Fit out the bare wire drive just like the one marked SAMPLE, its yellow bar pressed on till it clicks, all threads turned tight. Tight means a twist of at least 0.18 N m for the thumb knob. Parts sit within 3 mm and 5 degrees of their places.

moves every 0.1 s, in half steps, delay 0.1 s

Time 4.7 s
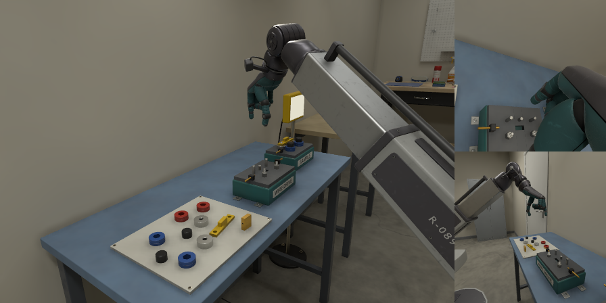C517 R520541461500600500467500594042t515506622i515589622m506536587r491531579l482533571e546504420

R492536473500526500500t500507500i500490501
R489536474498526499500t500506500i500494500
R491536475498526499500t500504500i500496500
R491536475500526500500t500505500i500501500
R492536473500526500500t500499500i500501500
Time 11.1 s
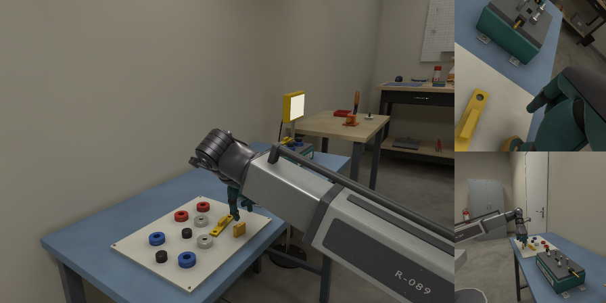C517 R509595428500600500565500576020t516520622i515575623m506536587r491532578l482532570e513551390

hold
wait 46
R499492497500484500500t500504500i500495500
R497486492500468500500t500505500
R495486487500460500500
R492492484499460502500
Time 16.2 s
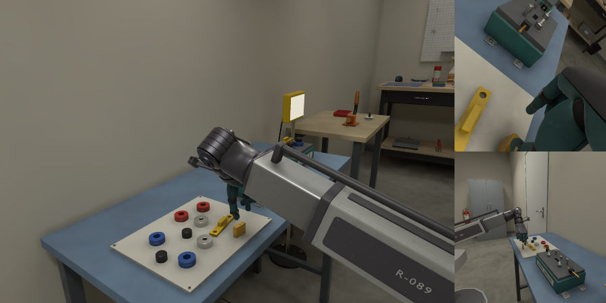C517 R508593427500600500556500583017t516522622i515571623m506536587r491532578l482532570e515550388

R489496480499460502500
R491496481500464500500
R494498489500476500500
hold
hold
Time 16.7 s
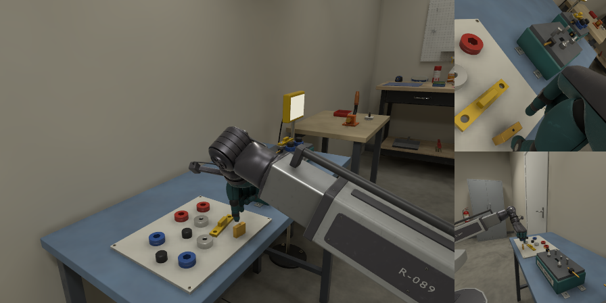C517 R506592422500600500527500596014t516524622i515570623m506536587r491532578l482532570e522549381

hold
hold
hold
R503500503
hold
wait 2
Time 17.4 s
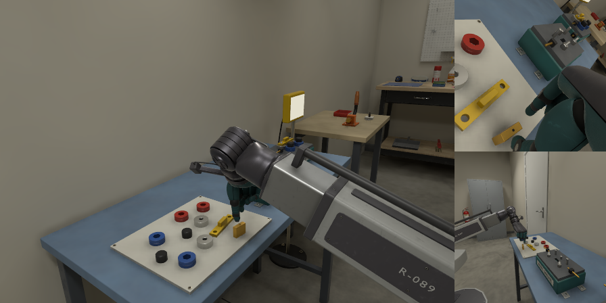C517 R506592422500600500527500596014t516524622i515570623m506536587r491532578l482532570e522549381

R504494506498492506500
R509488510498484510500
R511490509496476516500
R508496508495472517500
R506500507496470520500
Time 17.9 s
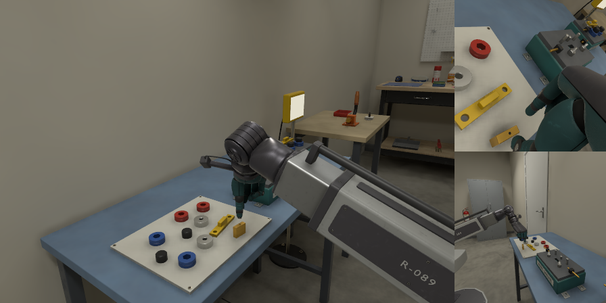C517 R507590423492600497514504599014t516524622i515570623m506536587r491532578l482532570e528548382

R506502507496468520500
R508502506496468520500
R506502507494470519500
R506502507493470521500
R506502507495468522500
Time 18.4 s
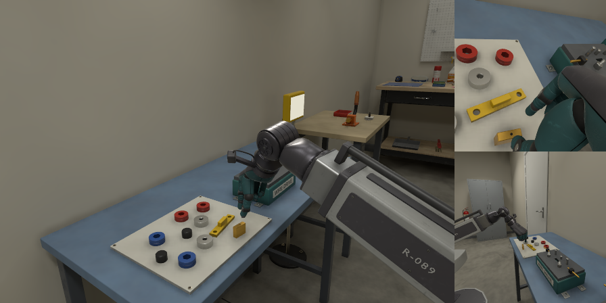C517 R508590424477597488484509598014t516524622i515570623m506536587r491532578l482532570e543549386

R506502507496468520500
R506504507494470519500
R506504507494470519500t500501500
R506502507496468520500
R506502507494468519500
